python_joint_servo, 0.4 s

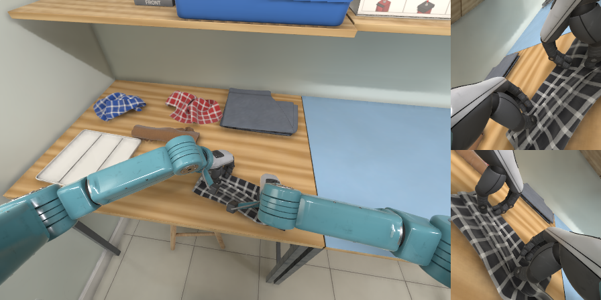R joints 58 24 -84 114 14 -95 89, 440 -54 801, 1 0 -100, 100 -10 1, 25, tips 15 27 125, 21 67 125, 4 67 125. L joints 48 30 -60 104 30 -65 31, 503 74 802, 1 -1 -100, -86 51 -1, 18, tips 15 -30 125, 21 -64 125, 4 -64 126. Torso joints 280. Base. Head 9 49. Camera 156 12 1332, 65 10 -75, 15 -99 0
right.servo_j([1.014, 0.412, -1.471, 1.981, 0.248, -1.653, 1.557])
right.gripper.move(0.025)
right.move_thumb(0.015, 0.027, 0.125)
right.move_index(0.021, 0.067, 0.125)
right.move_middle(0.004, 0.067, 0.125)
left.servo_j([0.834, 0.523, -1.050, 1.812, 0.523, -1.133, 0.541])
left.gripper.move(0.018)
left.move_thumb(0.015, -0.030, 0.125)
left.move_index(0.021, -0.064, 0.125)
left.move_middle(0.004, -0.064, 0.126)
torso.move(0.280)
base.move(0.000, 0.000, 0.000)
head.move(0.151, 0.851)

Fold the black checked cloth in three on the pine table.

right.servo_j([1.010, 0.412, -1.472, 1.976, 0.244, -1.647, 1.558])
right.move_index(0.021, 0.066, 0.125)
left.servo_j([0.829, 0.524, -1.051, 1.809, 0.519, -1.127, 0.541])
left.gripper.move(0.019)
left.move_thumb(0.015, -0.030, 0.124)
left.move_index(0.021, -0.064, 0.126)
